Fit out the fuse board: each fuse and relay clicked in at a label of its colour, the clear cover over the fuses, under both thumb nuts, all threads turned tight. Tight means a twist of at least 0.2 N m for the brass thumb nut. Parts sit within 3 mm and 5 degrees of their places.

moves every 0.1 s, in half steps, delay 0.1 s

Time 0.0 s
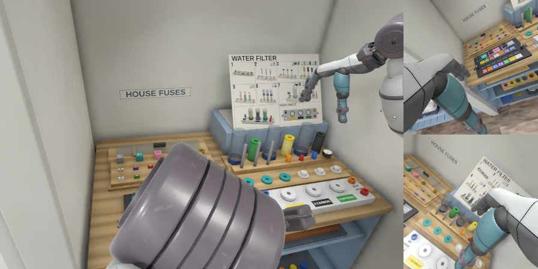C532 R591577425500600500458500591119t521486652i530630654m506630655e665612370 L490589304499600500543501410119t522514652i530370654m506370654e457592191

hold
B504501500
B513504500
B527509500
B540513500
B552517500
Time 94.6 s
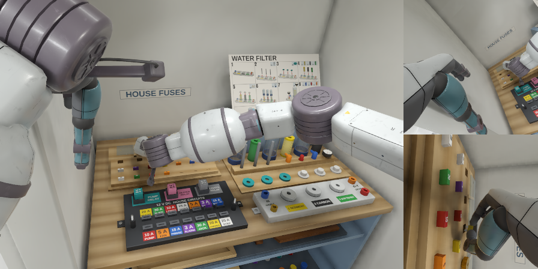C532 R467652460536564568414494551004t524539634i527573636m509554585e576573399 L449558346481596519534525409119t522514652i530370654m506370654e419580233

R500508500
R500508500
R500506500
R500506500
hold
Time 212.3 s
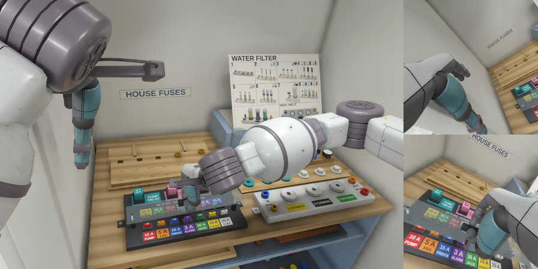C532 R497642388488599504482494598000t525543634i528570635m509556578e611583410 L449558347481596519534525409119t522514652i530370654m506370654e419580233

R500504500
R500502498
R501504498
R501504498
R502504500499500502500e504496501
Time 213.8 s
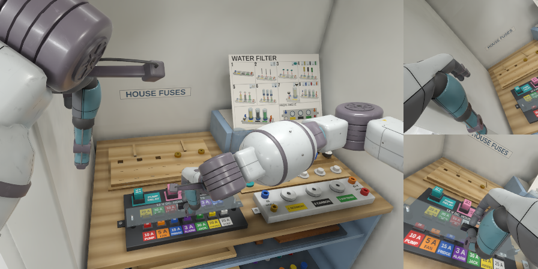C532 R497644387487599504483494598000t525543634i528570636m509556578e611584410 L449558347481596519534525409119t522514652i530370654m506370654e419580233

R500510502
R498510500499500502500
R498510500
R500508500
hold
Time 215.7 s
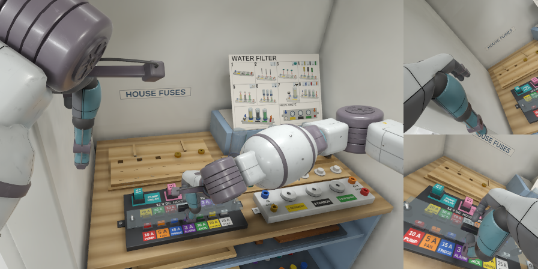C532 R497647388485599503482494598019t524530634i526585635m509554588e613586409 L449558347481596519534525409119t522514652i530370654m506370654e419580233

hold
hold
R500494500
R500482500
R500472508500498500500
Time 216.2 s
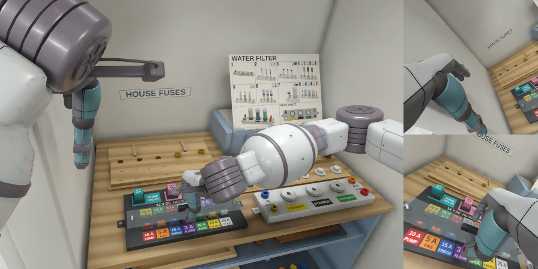C532 R497647388486599503482494598020t524530633i525586635m509555592e613586410 L449558347481596519534525409119t522514652i530370654m506370654e419580233

R502468528e516472509
R508470554500498500500e531468511
R512474577500498500500e545472510
R514480595e553480508
R515484609498498500500e557482507
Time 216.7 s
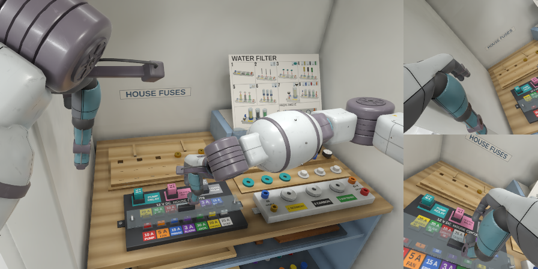C532 R498640399486599503480494598020t524530633i525586635m509555592e618581411 L449558346481596519534525409119t522514652i530370654m506370654e419580233

R518492613e555486508
R516494615500498502500e550488505
R516500615500498502500e544492502
R516502615500496502500e539494501
R516508615e533498501
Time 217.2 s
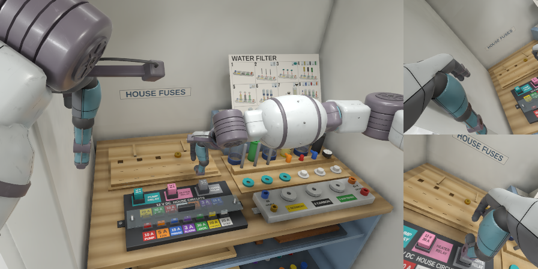C532 R503638428486599501478496598020t524530633i525586635m509555592e630577413 L449558347481596519534525409119t522514652i530370654m506370654e419580233

R516512615500498502500e525502500
R516514613500498502500e518502500
R516522607e512508499
R514524597502498501500e506510499
R511528584502498501500e501514498
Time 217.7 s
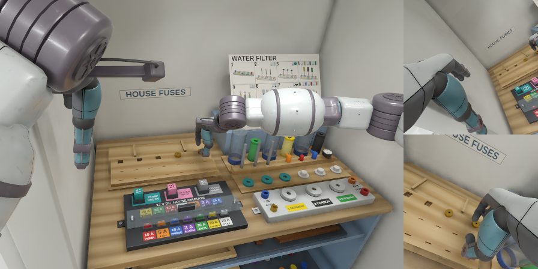C532 R507641456485599500476496597020t524530633i525586635m509555592e636577413 L449558347481596519534525409119t522514652i530370654m506370654e419580233

R509532566502498501500e498514499
R506536546500498502500
R504538528
R501530514500498502500
R499518504
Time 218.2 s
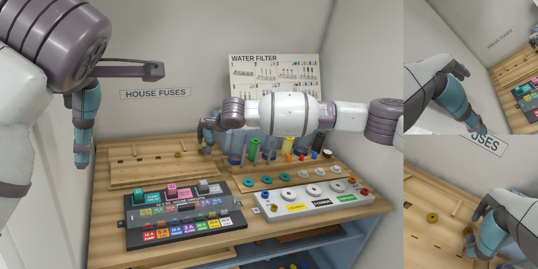C532 R509650470484599500474496597020t524530633i525586635m509555592e635580412 L449558347481596519534525409119t522514652i530370654m506370654e419580233

R500510498
hold
hold
hold
R498508500t500503500i501497500
R498518500t500505500i501495500
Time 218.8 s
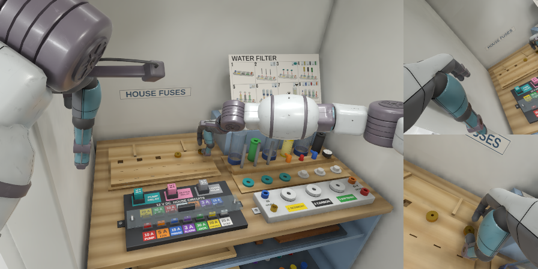C532 R509651470484599500474495596020t524530633i525586635m509555592e635582412 L449558347481596519534525409119t522514652i530370654m506370654e419580233

R500522500
R500520502i500495500
R500514502i500495500
R500510500t499496500i500495500
Rt500498500i500500499
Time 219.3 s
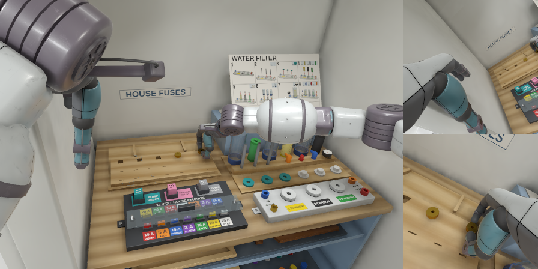C532 R509656470484599500474495596012t524535633i526580635m509555592e635584412 L449558347481596519534525409119t522514652i530370654m506370654e419580233

Rt500501499i500499499m500500498
Rt501505498i501498498m500499496
Rt501506498i501495499
Rt500505499m500500496
Rm500500496
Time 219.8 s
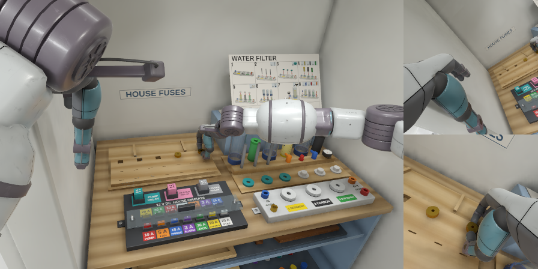C532 R509656470484599500474495596010t525535632i527577634m509554589e634585412 L449558347481596519534525409119t522514652i530370654m506370654e419580233

Rt500505499i501495499m500500496
Rm500500496
R500498500t500506498m500500496
R500490500500502500500i500495498m500500496e499486502
R501478498500504500500e499482502
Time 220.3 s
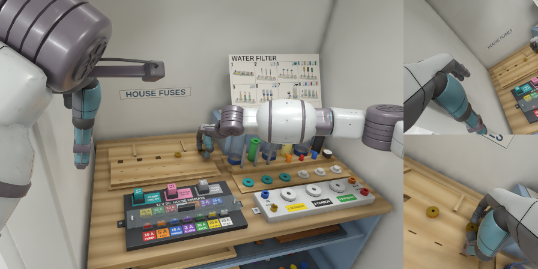C532 R509656470484599500474495596009t524536633i527577635m509554583e634585412 L449558346481596519534525409119t522514652i530370654m506370654e419580233

R504464489500506500500t501505498m500501497
R507454478500508500500
R514452456500508500500
R523454437500508498500e531478503
R530462417500508498500e537478502
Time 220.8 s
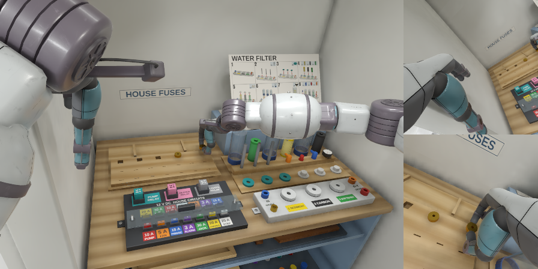C532 R510647465484599502479495598009t524536633i526577635m509555579e637580412 L449558347481596519534525409119t522514652i530370654m506370654e419580233

R534468406500508498500e537484500
R536474399500508498500e536490498
R537484395498510499500e530494497
R537488395498510499500e526496498
R537492395498510499500e518500498
